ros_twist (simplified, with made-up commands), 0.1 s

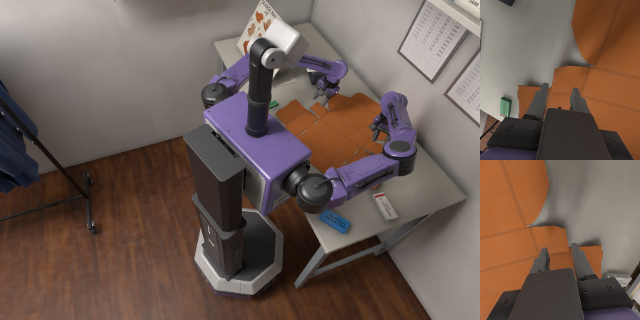R 627 -187 72, 1 -18 -98, 7 -98 18, 44. L 604 153 70, -2 18 -98, 7 -98 -18, 43. Base. Camera -363 -432 1086, 36 44 -82, 79 -62 1

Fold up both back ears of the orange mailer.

right_twist: {linear: {x: -0.001, y: -0.098, z: -0.106}, angular: {x: 1.07, y: 0.04, z: -0.01}}
right_gripper: {position: 0.004}
left_twist: {linear: {x: -0.017, y: 0.100, z: -0.112}, angular: {x: -1.08, y: -0.14, z: -0.01}}
left_gripper: {position: 0.003}
cmd_vel: {linear: {x: 0.000, y: 0.000}, angular: {z: 0.00}}
